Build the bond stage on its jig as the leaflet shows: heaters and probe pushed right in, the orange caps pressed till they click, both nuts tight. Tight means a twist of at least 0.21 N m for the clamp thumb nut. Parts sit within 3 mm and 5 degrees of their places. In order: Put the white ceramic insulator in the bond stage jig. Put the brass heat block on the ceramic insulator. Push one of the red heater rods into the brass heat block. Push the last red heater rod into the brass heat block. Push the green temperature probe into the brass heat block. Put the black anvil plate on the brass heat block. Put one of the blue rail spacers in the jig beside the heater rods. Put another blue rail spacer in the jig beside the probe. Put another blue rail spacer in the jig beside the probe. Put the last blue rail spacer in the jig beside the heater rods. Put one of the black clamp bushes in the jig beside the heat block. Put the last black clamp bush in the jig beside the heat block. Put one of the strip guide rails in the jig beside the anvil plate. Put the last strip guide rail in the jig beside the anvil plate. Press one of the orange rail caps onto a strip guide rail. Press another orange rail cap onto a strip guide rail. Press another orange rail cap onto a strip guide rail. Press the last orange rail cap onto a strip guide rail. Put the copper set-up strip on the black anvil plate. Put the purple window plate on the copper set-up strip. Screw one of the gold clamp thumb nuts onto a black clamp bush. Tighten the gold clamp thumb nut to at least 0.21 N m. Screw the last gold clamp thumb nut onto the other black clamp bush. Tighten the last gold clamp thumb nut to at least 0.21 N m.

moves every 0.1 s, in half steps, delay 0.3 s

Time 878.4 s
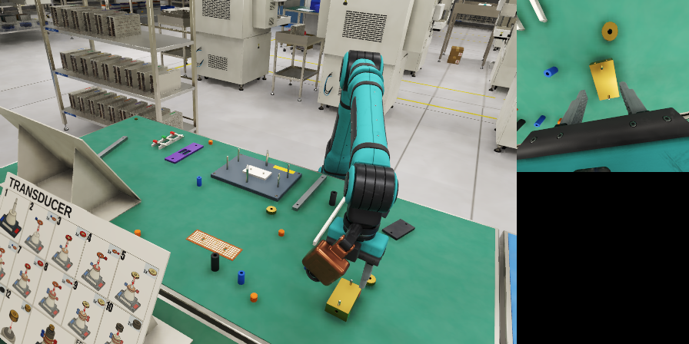C530 R558648393500600500584500446063

R502538501
R500536500
R500536500
R502534501
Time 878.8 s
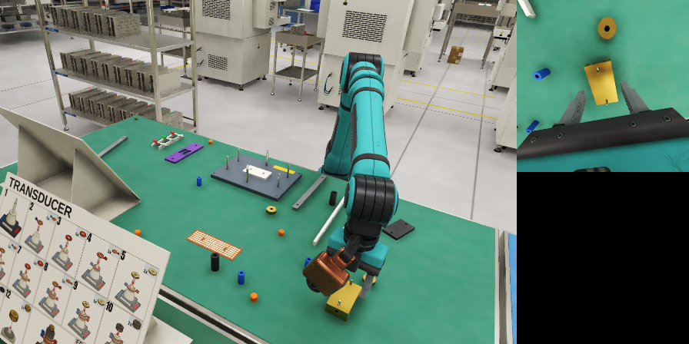C530 R559654392500600500584500446063

R502528501
R501518503
hold
hold
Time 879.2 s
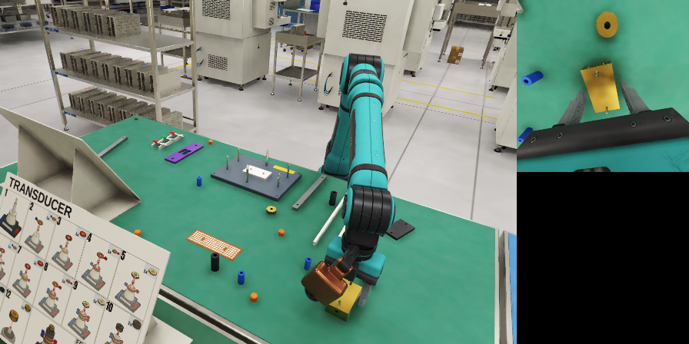C530 R559660392500600500584500446063

hold
hold
R500498500500500500460
R500498500500500500460
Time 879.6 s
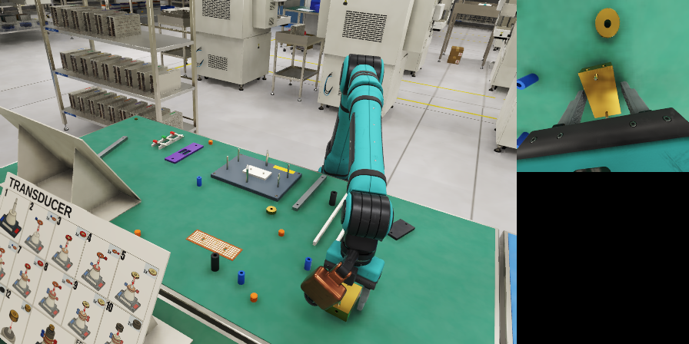C530 R559662392500600500584500446063

R500498500500500500460
R502498501500500500460
R502498501500500500490
R502498501500500500490
R501488503500500500490
R501472503
R496442512
R490402529
R478380558
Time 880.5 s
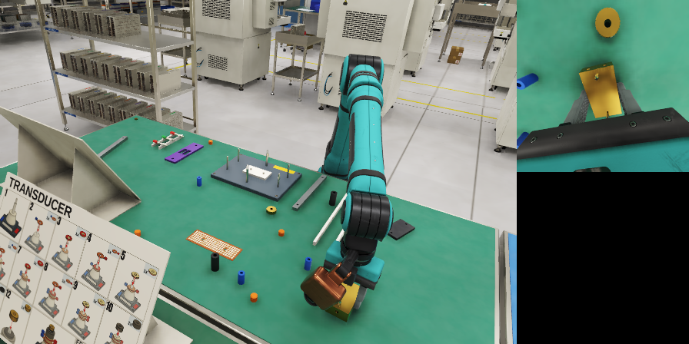C530 R559662392500600500584500446050

R465372592
R455392623
R448416646
R443442659
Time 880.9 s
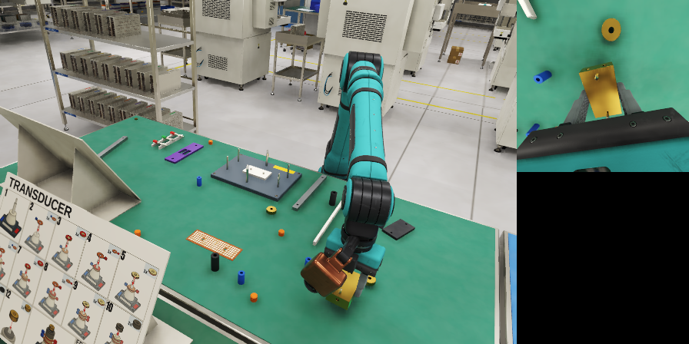C530 R557650396500600500584500446050

R439462668
R437476672
R437486672
R437490672500498500500
